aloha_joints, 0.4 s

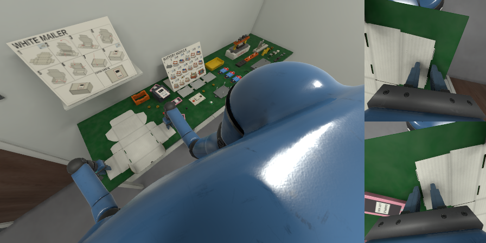R joints 9 10 84 6 -94 -8, 493 -255 14, 0 10 -99, 0 99 10, 28. L joints 9 10 84 6 -94 -8, 493 255 14, 0 -10 -100, 0 100 -10, 28. Torso joints 722. Base. Camera 82 -43 852, 39 -32 -86, -63 -77 0
[0.149, 0.171, 1.458, 0.099, -1.642, -0.143, 0.30, 0.149, 0.170, 1.458, 0.101, -1.639, -0.142, 0.30, 0.722, 0.000, 0.000, 0.000]

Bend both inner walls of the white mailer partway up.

[0.131, 0.168, 1.459, 0.101, -1.638, -0.125, 0.31, 0.130, 0.167, 1.456, 0.102, -1.633, -0.124, 0.29, 0.722, 0.000, 0.000, 0.000]
